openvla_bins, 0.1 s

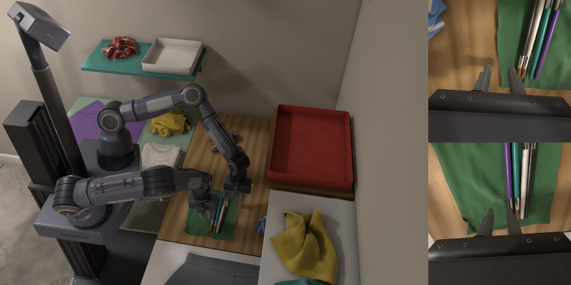R -35 301 1629, 9 73 68, 97 8 -22, 22. L 100 239 1693, 2 71 70, -97 -14 17, 30. Base. Camera 2154, -2 -71 -70

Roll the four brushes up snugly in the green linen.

142 131 125 129 126 130 55 129 128 129 128 128 128 70 128 128 128
